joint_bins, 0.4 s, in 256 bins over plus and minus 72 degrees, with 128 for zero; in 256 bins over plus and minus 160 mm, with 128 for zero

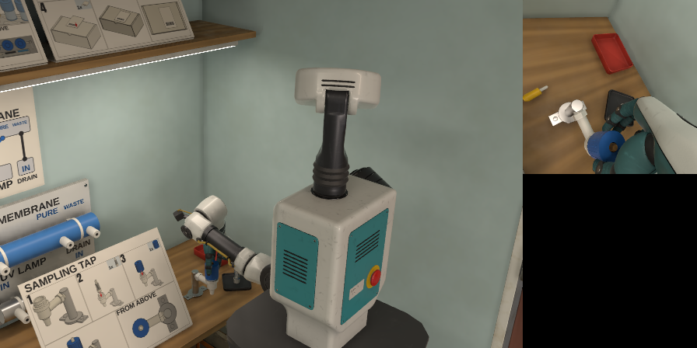R joints 29 -5 74 -23 -93 62, 529 -240 905, -13 24 -96, 44 -86 -28, 36, tips 16 21 124, 24 72 125, 6 72 125, -10 40 60, -21 40 54. Torso joints 446. Base. Camera -558 873 1902, 58 -71 -40, -77 -64 3

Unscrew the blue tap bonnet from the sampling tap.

125 136 138 163 137 40 57 128 128 128 128 129 128 128 128 128 128 129 126 128 129 127 128 128 128 128
